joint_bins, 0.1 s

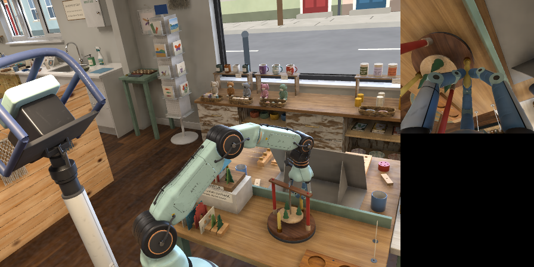R joints 117 54 66 8 64 31, -307 -573 116, 1 0 -100, -88 -48 -1, 7, tips 0 -12 145, 10 6 146, -10 6 145. Torso joints 282. Base. Camera -688 543 987, 55 -72 -42, -82 -55 -14

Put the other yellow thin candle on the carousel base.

128 129 128 128 127 128 0 128 128 128 128 128 128 128 128 128 128 128 128 128
